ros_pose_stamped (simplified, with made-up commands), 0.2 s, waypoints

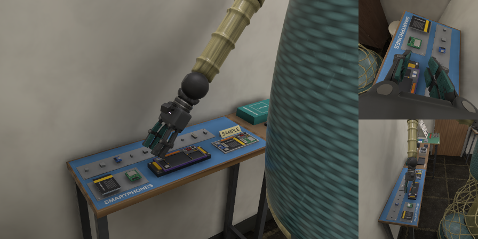R 606 -115 74, 20 59 -78, 95 -32 1, 44. Camera -2 550 636, 54 -70 -46, -78 -62 2
pose: {position: {x: 0.6063, y: -0.1150, z: 0.0744}, orientation: {x: -0.765, y: -0.552, z: -0.272, w: 0.192}}
gripper: {position: 0.0439}

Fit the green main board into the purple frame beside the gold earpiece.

pose: {position: {x: 0.6098, y: -0.0804, z: 0.0771}, orientation: {x: -0.765, y: -0.552, z: -0.271, w: 0.192}}
gripper: {position: 0.0554}
